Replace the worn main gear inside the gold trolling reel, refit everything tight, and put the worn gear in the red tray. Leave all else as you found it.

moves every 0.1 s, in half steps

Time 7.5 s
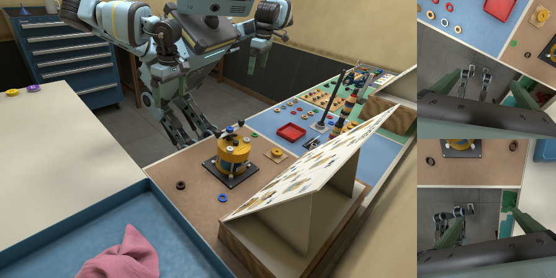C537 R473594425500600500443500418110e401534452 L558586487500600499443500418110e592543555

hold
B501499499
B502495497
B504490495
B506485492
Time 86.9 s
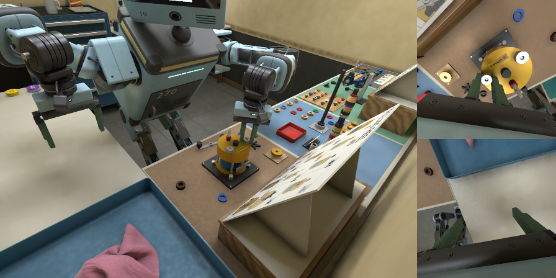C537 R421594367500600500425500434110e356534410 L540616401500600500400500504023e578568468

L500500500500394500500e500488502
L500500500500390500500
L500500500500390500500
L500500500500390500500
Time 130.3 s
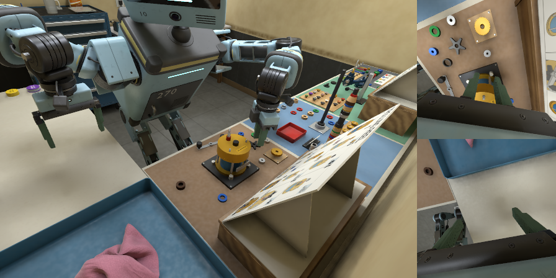C537 R421595367500600500425500434110e356534410 L550616403500600499506499400032e581560474

L433440477500604500500
L431458477502594500500
L431484477502578500500
L447514481500558500500
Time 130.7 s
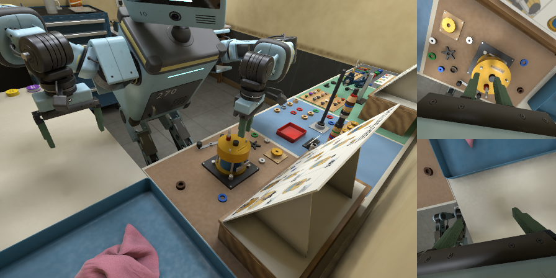C537 R421594367500600500425500434110e356534410 L536606399500600500445500417032e572558465

L472540491500538500500
L490546498500520502500
L498536500500508502500
L502520500
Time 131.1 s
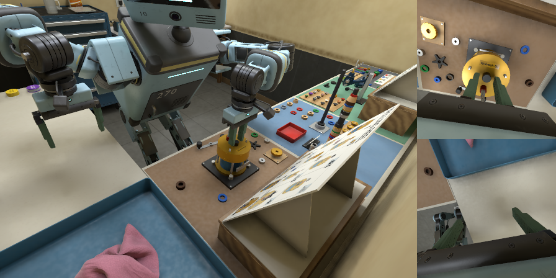C537 R421594367500600500425500434110e356534410 L531615397500600500425500434032e571563462

L500508500
L500502500
hold
hold
L500500498
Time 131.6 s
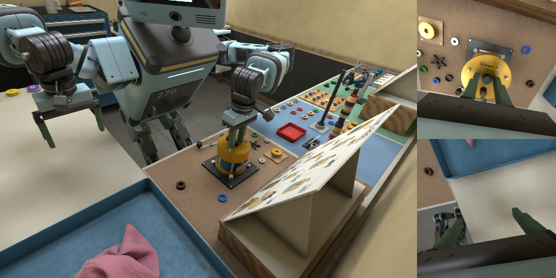C537 R421594367500600500425500434110e356534410 L531616397500600500425500433032e571564462

hold
hold
L500500500498500500477
hold
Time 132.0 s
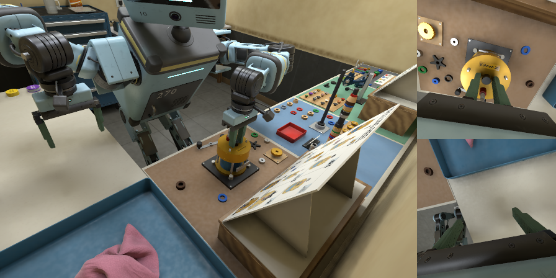C537 R421594367500600500425500434110e356534410 L531616397500600500425499433020e571564462

hold
hold
L500496500
L500482500
L500464500
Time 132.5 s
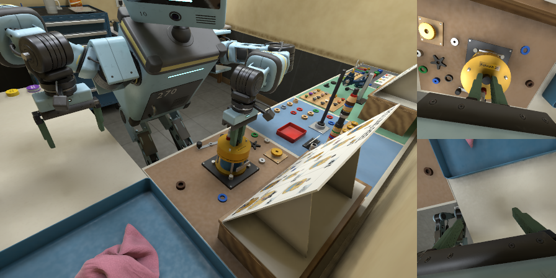C537 R421595367500600500425500434110e356534410 L531615396500600499425499433019e571563463

L500450500e494468504
L500444500
L500440500
L498444502
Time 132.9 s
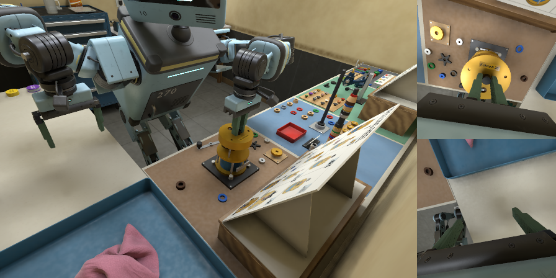C537 R421595367500600500425500434110e356533410 L531603397500600499425499433019e570556463

L500444502
L504450506
L517468527
L532490550
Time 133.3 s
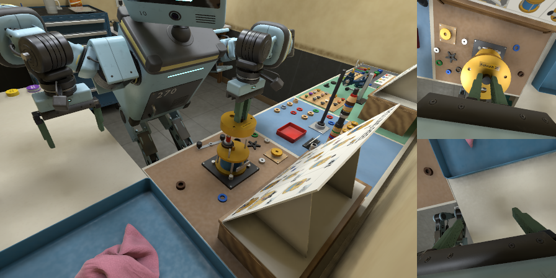C537 R421595367500600500425500434110e356534410 L532593399500600499425499433019e570552465

L547510570
L552524581502500500500e562510573
L552532585
L552536585
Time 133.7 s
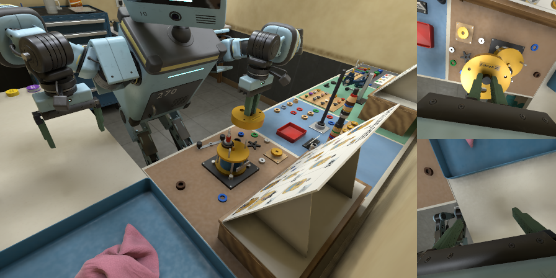C537 R421595367500600500425500434110e356534410 L543597416500600499425499433019e583554481

L552540583
L552542583
L550544583e538526590
L550546581e531524594
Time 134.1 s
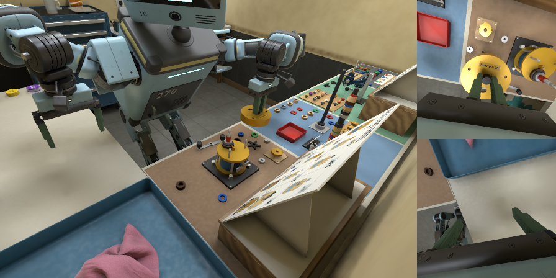C537 R421595367500600500425500434110e356534410 L554607435500600500425499433019e594561501

L550546579
L550548579
L548552578
L546552574
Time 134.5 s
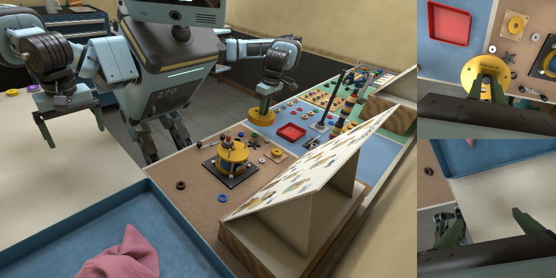C537 R421595367500600500425500434110e356533410 L565618452500600500425499433019e598569522

L544556572
L543560568
L533556552
L520548531
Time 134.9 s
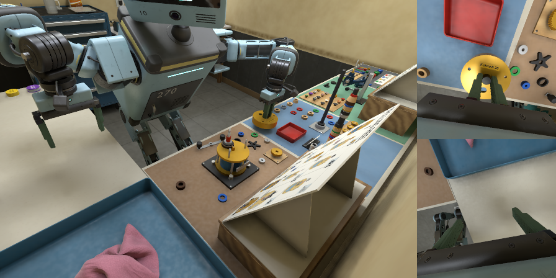C537 R421594367500600500425500434110e356533410 L574631467500600500425500433019e597576540

L509536514e497506520
L502526504
L500512500
hold
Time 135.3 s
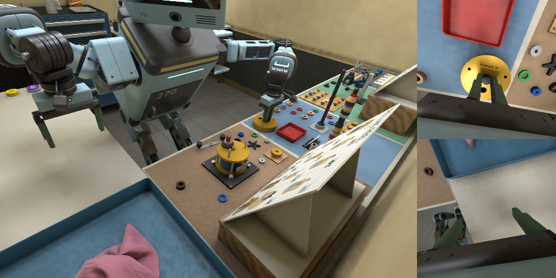C537 R421594367500600500425500434110e356534410 L576637468500600500425500434019e596577543

hold
L498502500500500500512
hold
hold
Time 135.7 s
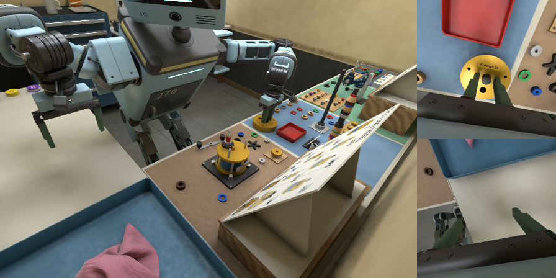C537 R421594367500600500425500434110e356534410 L575637468500600500425500434031e596577543

hold
L500498498
L500482498
L500466500
L496460496
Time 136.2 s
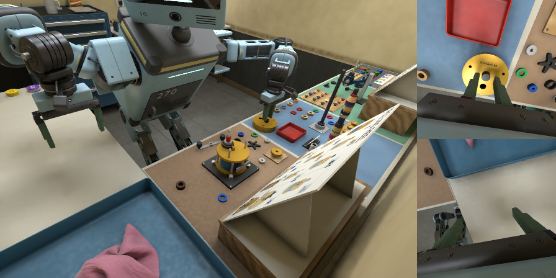C537 R421594367500600500425500434110e356534410 L575633468500600500425500434031e596576543

L491460488
L476460467
L459460446
L449460433e508470410
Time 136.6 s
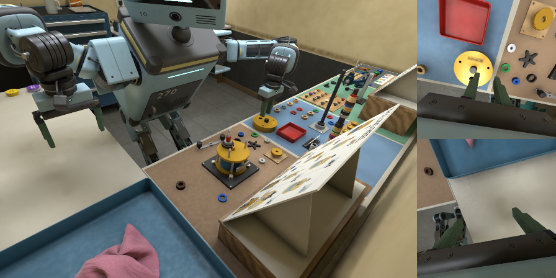C537 R421594367500600500425500434110e356534410 L569623459500600500425500434031e598573533

L444460427500500500497e503466402
L442462425e493470398
L440466423e487476395
L440466421e481476399
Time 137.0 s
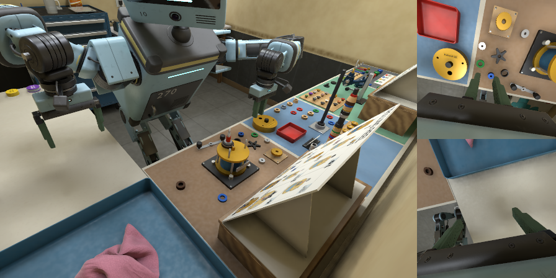C537 R421594367500600500425500434110e356534410 L555615442500600500425500434028e597566510

L440468423e473474403
L442468423e467476406
L440470423e460474410
L440472423
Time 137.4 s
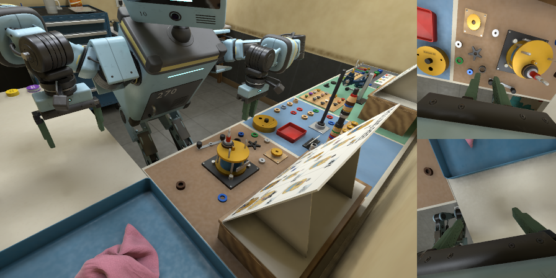C537 R421594367500600500425500434110e356534410 L542608425500600500425500433028e589560489

L440472421
L440476421
L440478423
L451488435
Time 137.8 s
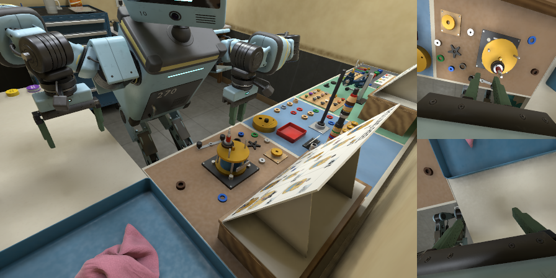C537 R421595367500600500425500434110e356534410 L529603408500600500425500434028e577557470

L462500452
L479522473
L495540490
L500550498e506518500
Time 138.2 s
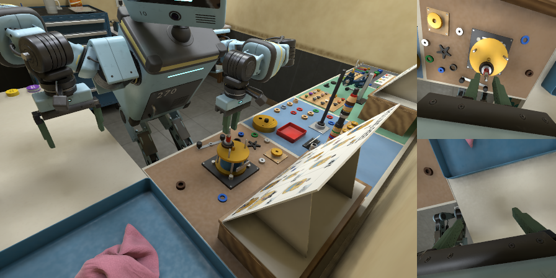C537 R421595367500600500425500434110e356534410 L525609403500600500425500433028e571559464

L500548500
L500538500
L500526500
L500514502
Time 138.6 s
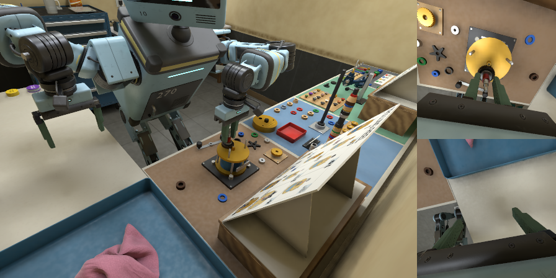C537 R421594367500600500425500434110e356534410 L525616403500600500425500434028e572562464

hold
hold
hold
L502498498
hold
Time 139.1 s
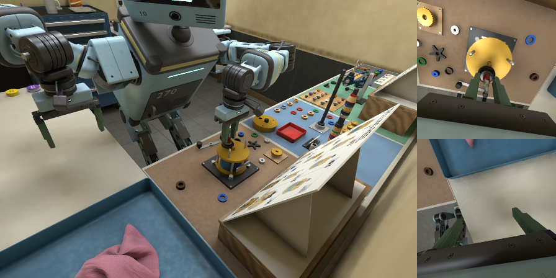C537 R421594367500600500425500434110e356534410 L525616403500600500425500434028e572563464

hold
L500500500500500500479
hold
hold
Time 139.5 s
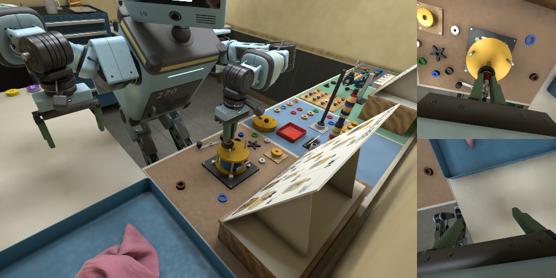C537 R421594367500600500425500434110e356534410 L525616403500600500425500434015e572563464

hold
L500498500
L500482502
L500462502
L500450500
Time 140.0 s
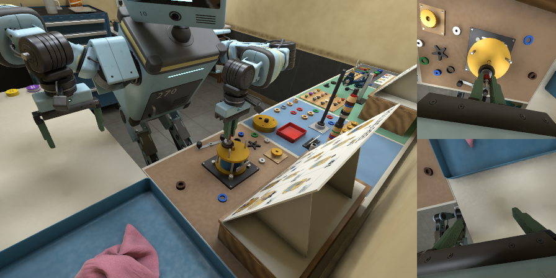C537 R421595367500600500425500434110e356534410 L525612403500600500425500433015e572561464

L500446500
L498446502
L500454504
L503480520500506500500
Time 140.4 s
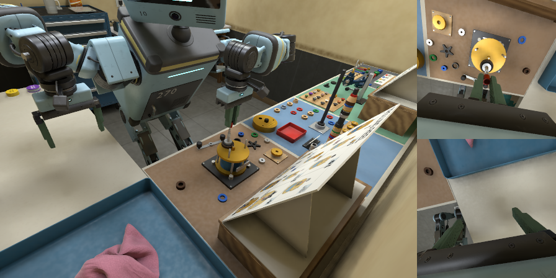C537 R421594367500600500425500434110e356534410 L525601403500600500425500434015e571555465

L508508538500512500500
L511538559500520500500
L512558573500530500500e546524544
L512568577502536500500e546532546
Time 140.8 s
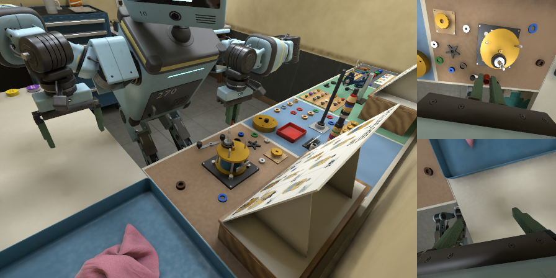C537 R421595367500600500425500434110e356534410 L527606413500600499418500443015e579558472

L512572579502542500500
L512576577500544500500
L512578575500542500500
L510578571502538500500
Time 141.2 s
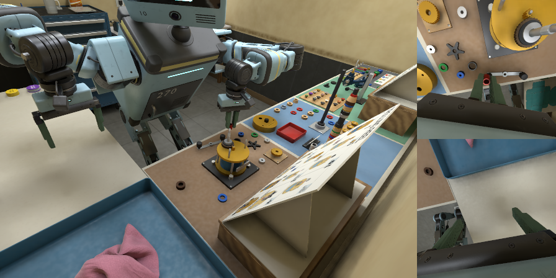C537 R421595367500600500425500434110e356534410 L530624432500600499403500476015e588569483

L511576567502534500500
L507568550500526500500e518534535
L504556532500516500500
L503540516500508500500
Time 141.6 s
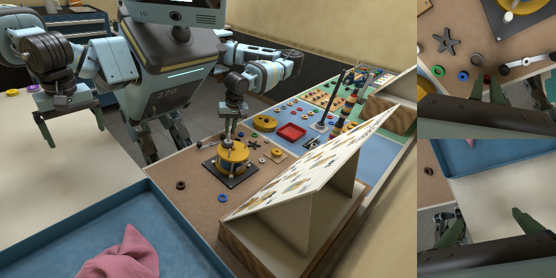C537 R421594367500600500425500434110e356534410 L531639444500600500400500496015e592577491

L502526504
L500514500
hold
hold
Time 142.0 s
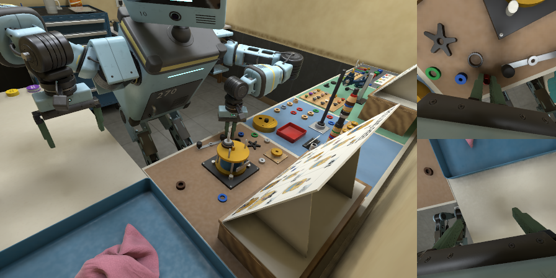C537 R421594367500600500425500434110e356534410 L532643444500600499400500497015e593579491

L500500500
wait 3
L500500500500500500512
hold
hold
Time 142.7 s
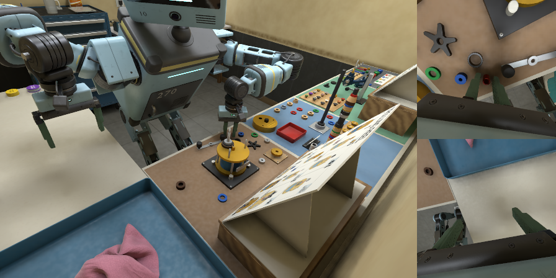C537 R421594367500600500425500434110e356534410 L532643444500600499400500497027e593579491

hold
L500494500
L500478500
L500460498500498500500
L498440492500492500500
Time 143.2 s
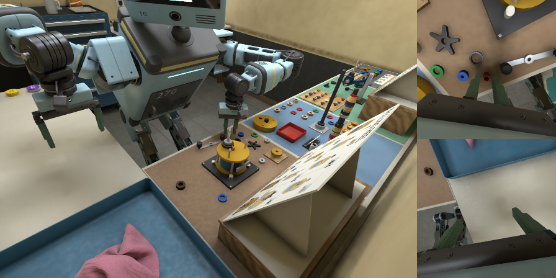C537 R421594367500600500425500434110e356534410 L532638444500600499400500496027e593577491

L497426480500484500503
L494418462502476500500
L491418447502470500500e478448463
L489424441500466500500e472450463
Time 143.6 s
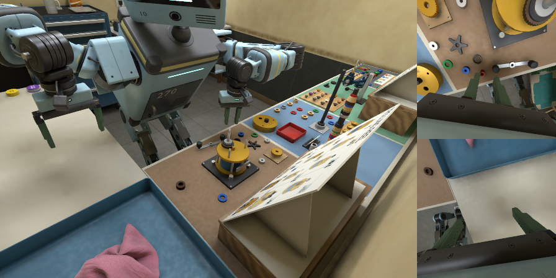C537 R421595367500600500425500434110e356534410 L530621436500600500402500479030e589567486

L489432437500466500504e470454460
L489438433500466500500
L490446429500466500500
L488448421500464500500
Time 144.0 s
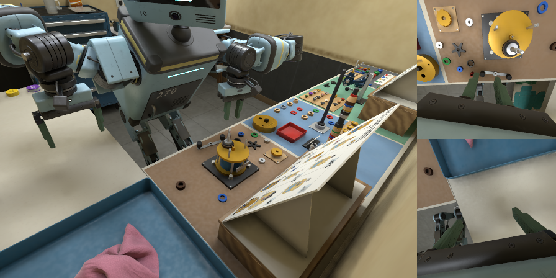C537 R421595367500600500425500434110e356533410 L528606422500600500411500454034e582558477

L486462417500466500500
L486484419498474500500
L491514433498480498500
L496548462498486498500
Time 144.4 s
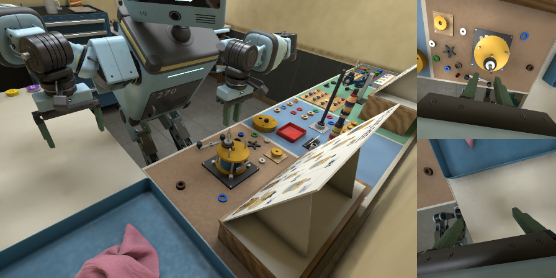C537 R421595367500600500425500434110e356533410 L525603405500600500423500436034e572556466

L499568486498492500500
L500564496
L500552500
L500536500
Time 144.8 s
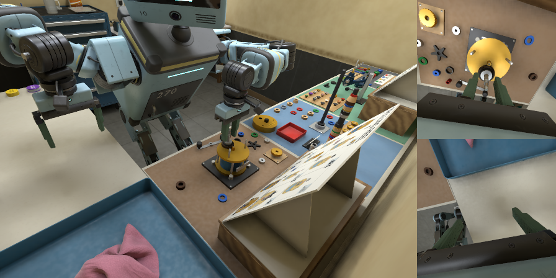C537 R421594367500600500425500434110e356534410 L525616403500600500426500433034e572563464

L500524500e502506500
hold
hold
L498500502
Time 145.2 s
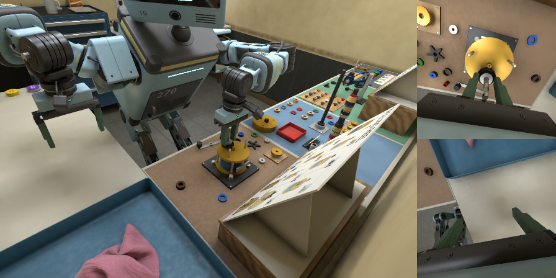C537 R421594367500600500425500434110e356533410 L525619403500600500425500433034e573563464

hold
L500500502
L500500502500500500483
hold
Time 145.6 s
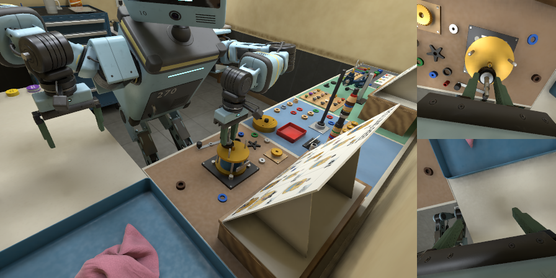C537 R421595367500600500425500434110e356533410 L525619403500600499425500433033e573563464

hold
hold
L500498500
L500482500
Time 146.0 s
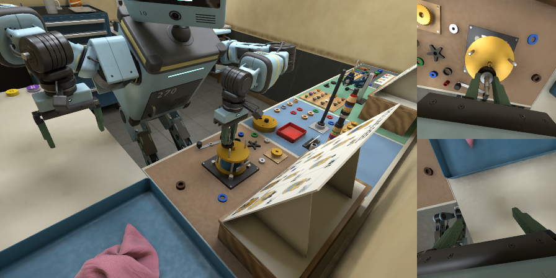C537 R421595367500600500425500434110e356533410 L525619403500600500425500433026e573563464

L500464500
L500452500
L500448500
L500448500
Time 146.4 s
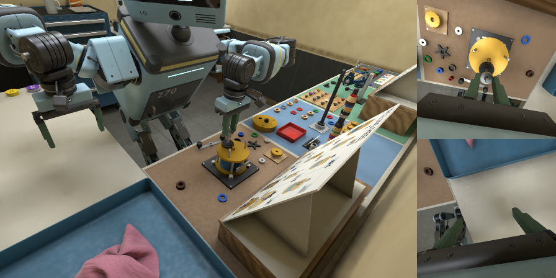C537 R421594367500600500425500434110e356533410 L525608403500600499425500433026e572559464

L502452502502496500500
L520470509502480500500
L537492518500462500500
L553518527500438500500e536496542
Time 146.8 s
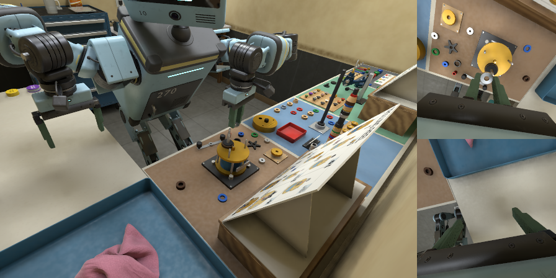C537 R421595367500600500425500434110e356533410 L530603406500600500441500419026e574555468

L559534531500416500500
L557544529500404500500
L549548524500400500500
L543552522500400500500
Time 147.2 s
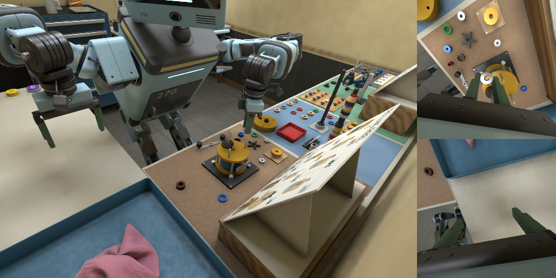C537 R421594367500600500425500434110e356534410 L542613412500600500511500401026e582557477

L537556520500402500500e521510527
L533560518502402500500
L529566515502400500500
L523576511500404498500
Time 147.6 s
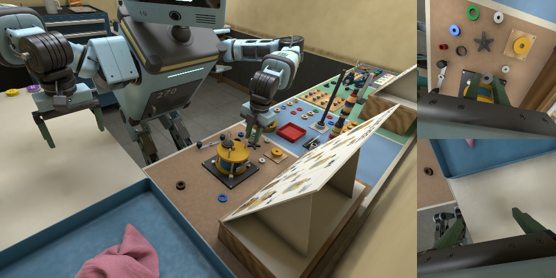C537 R421595367500600500425500434110e356534410 L549627416500600500576500435026e586561482

L518580509500414498500
L510570504500440500500
L504556502500468500500
L502540500498488500500e500516496
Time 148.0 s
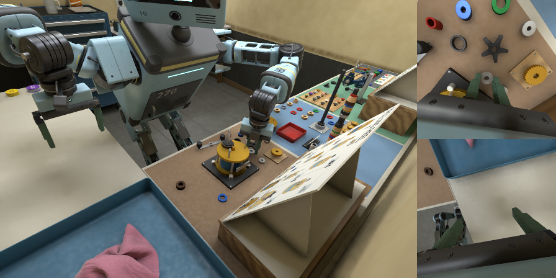C537 R421595367500600500425500434110e356534410 L551642417500600500595500468026e588569482

L500526500e498504496
L500512500500500500500e498504496
hold
hold
hold
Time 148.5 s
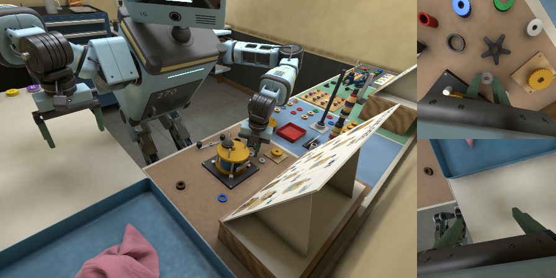C537 R421595367500600500425500434110e356534410 L551644417500600500595500469026e588569482

L500502500500500500510
L500502500500500500508
hold
hold
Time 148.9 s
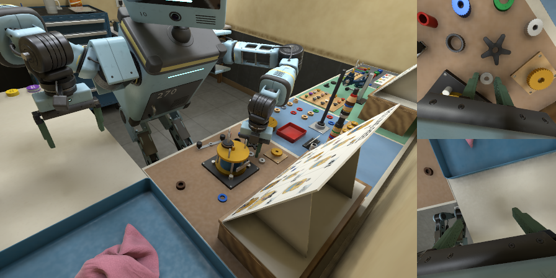C537 R421594367500600500425500434110e356534410 L551645417500600500595500469034e588570482

L500488500
L500470500500504500500
L496446498500520500500
L488426493500542500500
